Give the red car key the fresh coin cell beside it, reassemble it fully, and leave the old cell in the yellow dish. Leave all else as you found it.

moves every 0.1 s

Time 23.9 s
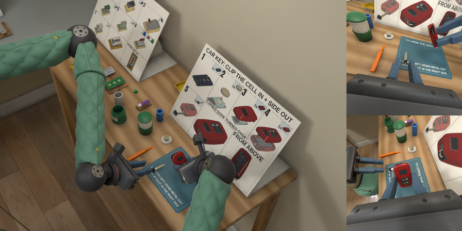C550 R508763422459571558582500558039e478739277 L482773426569553549558500418024e419723520

L479494520486500519500
L478495523486500519500
L476497523486500520500
L473501525485500521500
L478502520488500516500
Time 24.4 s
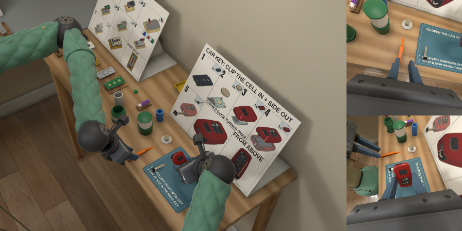C550 R508763422459571558582500558039e478739277 L469772439542586529557500418024e404727539

L488501510494500508500
hold
hold
hold
hold
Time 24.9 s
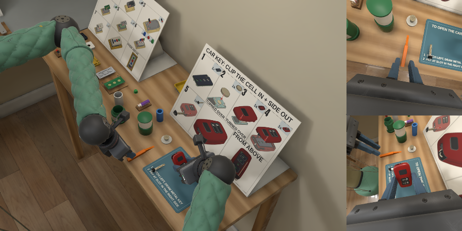C550 R508763422459570558582500558039e478739276 L467773440539588527557500418024e400728542

hold
L499499502
L499499502
hold
hold
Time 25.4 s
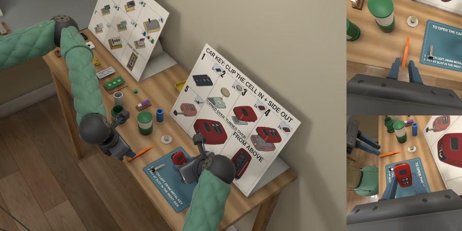C550 R508763422459571558582500558039e478739277 L467773440539588527557500418024e400728542

L499507500500499500500
L500515501500498500500
L500517501
L500514501
L499509500500500500500
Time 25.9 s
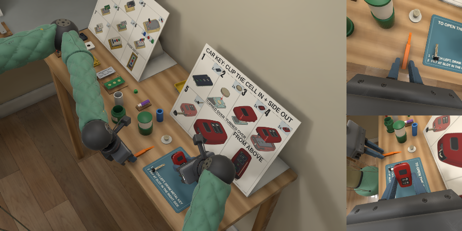C550 R508763422459571558582500558039e478739277 L468780441538588528559500419024e400732542

hold
hold
L499498500500500500492
hold
L499498500500500500492
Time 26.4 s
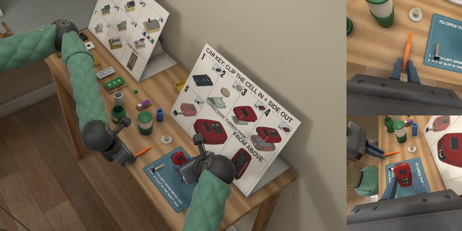C550 R508763422459571558582500558039e478739276 L468781440538588528559500419016e400733541

hold
L498499501500500500496
hold
L499499500500500500496
hold
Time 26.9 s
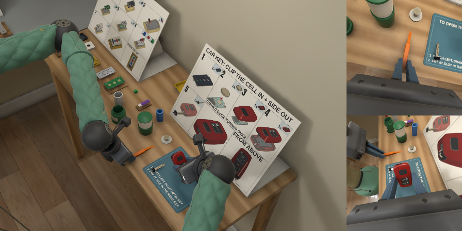C550 R508763422459571558582500558039e478739277 L468781440538588528559500419011e400732541

hold
hold
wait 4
R498505502491500493500 L498485498
R497512503481500486500 L497474492
R497516503471499479500 L495477473e523478482
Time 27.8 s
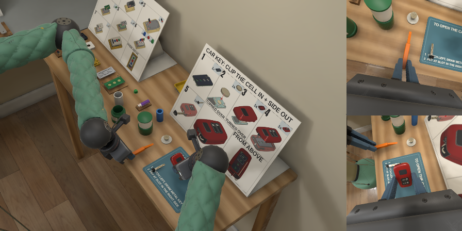C550 R508766423466581548582500558039e480736280 L467775439538588528559500419011e401730541

R498517502467499476500 L496491454500501500500e536478466
R499515502469500477500 L508494444e543476455
R499513501474500481500 L521495446e541474452
R499512501482500487500 L525495457e532481458
R498511501490499492500 L522498469e521495469
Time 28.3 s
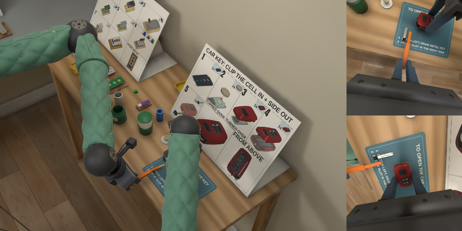C550 R508775423498600503581500558039e488725297 L475773413537588528558501419011e421717520

R497512501495500496500 L516504482e512506480
R498510501 L512508492e506508489
R498506501 L508512500
L507513503
L503508503
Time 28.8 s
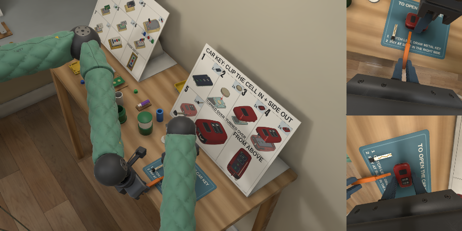C550 R507779424501600500581500558039e489726299 L481778410538588527558501419011e424719515

hold
L499499500
hold
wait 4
L499498502
L501499503
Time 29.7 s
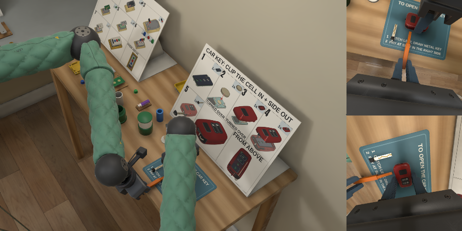C550 R507779423501600500581500558039e489726299 L481779410538588527558500419011e424720515

L503499504
L503500504
L502499504
L501498502
L500496501
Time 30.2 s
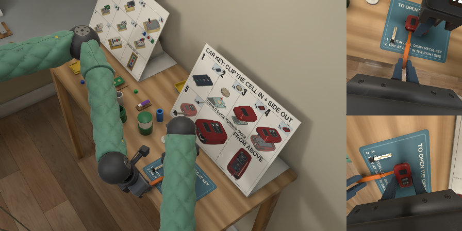C550 R507779424501600500582499558039e489726299 L482779412537589527558500419011e423720516

L500496501
L500496501
L500496501
L500495501
L500495501
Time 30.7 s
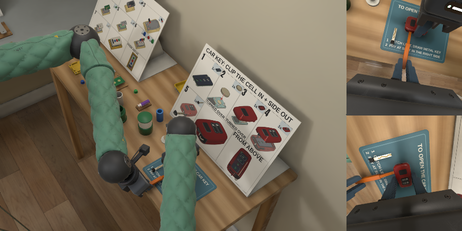C550 R508779424500600500581500558039e489726299 L483778412537589527558501419011e423719516

L500497501
L500498501
L500499502
L501500502
hold
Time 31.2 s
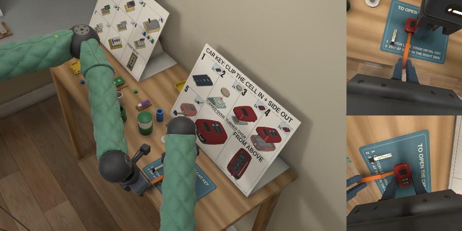C550 R508779424501600500582499558039e489726299 L483778413538588527558500419011e423719516

hold
L499500501497500497500
L499500501493500495500
L499499501491500494500
L499499501490500493500
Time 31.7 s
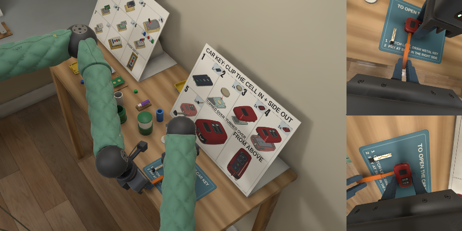C550 R508779424501600500582499558039e489726299 L483778413544588519557489419011e420722520

L499500501491500493500
L499500501491500493500
L499500501490499493500
L499500501490499493500
L499499501490499494500
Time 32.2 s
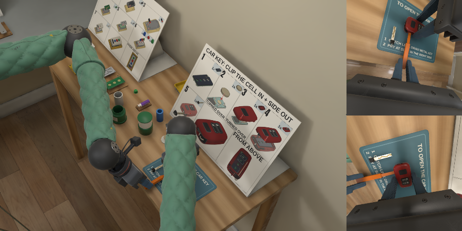C550 R507779424500600500581500558039e489726299 L483778413555583505555468422011e413728528

L499499501491500495500
L499500501495500497500
L499500501
hold
hold
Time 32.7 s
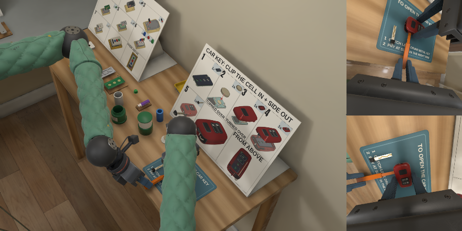C550 R507779424500600500581500558039e489726299 L483778413558581500553462424011e410732531

R499496500
R498491500
R498486500
R499484499 L497498500
R499486494 L491491495
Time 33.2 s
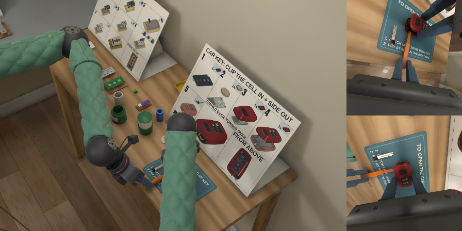C550 R507775423500600500581500558039e489725298 L483778413558581500553462424011e410732531

R498489488 L482483493501500501500
R497493484e497496489 L471481509503500502500
R496497482 L463486531505500504500
R496499483 L464495552509499507500
R496500483 L472503559514499510500
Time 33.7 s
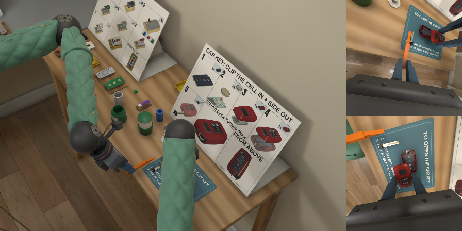C550 R506773415501600500581499558039e487723291 L469772423554584506555470422011e403725539

R497500482 L488505554518499514500
R498501480 L502507543520499515500
R498502481 L506514523514499510500
R497503483 L503521510
R496505488 L499516504501500501500
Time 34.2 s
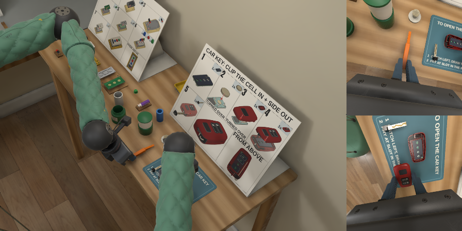C550 R505774405500600500581499558039e483723281 L468780440538588528559500419011e402719542

R497506493 L498505502
R498509496
R499510498
R499511499
R499509500
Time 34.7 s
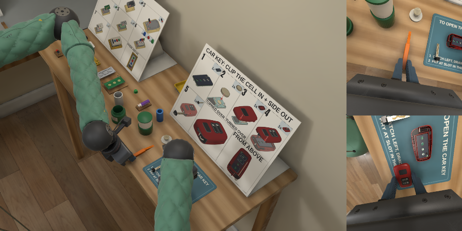C550 R505780403500600500581500558039e482725279 L468781441538588528559500419011e402720542

R499505501
hold
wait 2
L499499500500500500511
hold
hold
